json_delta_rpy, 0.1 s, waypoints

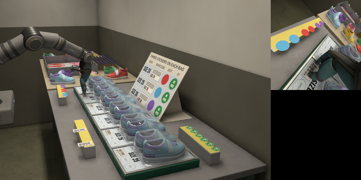R 543 152 22, -2 -38 -92, 5 92 -38, 11, tips 12 22 104, 12 56 105, 6 36 62. Base. Camera 261 -1314 505, 36 88 -30, 93 -37 1

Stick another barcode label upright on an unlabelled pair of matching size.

{"arm": {"position": {"x": -0.1, "y": -1.9, "z": -4.6}, "rotation": {"roll": 17.6, "pitch": -1.2, "yaw": -0.2}, "index": {"index_x": -0.6, "index_y": -0.1, "index_z": -0.1}, "middle": {"middle_x": 0.0, "middle_y": 0.0, "middle_z": 0.1}}, "base": {"forward": 0.0, "left": 0.1, "turn_left": 0.0}}
